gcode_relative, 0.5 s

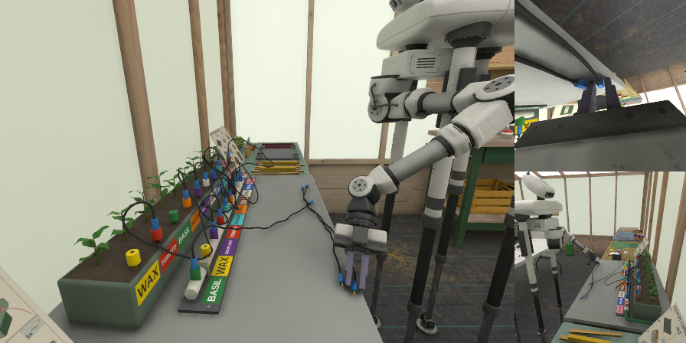R 462 493 16, 23 67 -71, -95 32 -1, 17. Base. Camera 630 975 413, 9 -96 -28, -100 -8 -2

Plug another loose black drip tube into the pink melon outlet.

G91 G1 X0.0 Y-0.1 Z0.8 A0.0 B-0.2 C0.0 S0.0
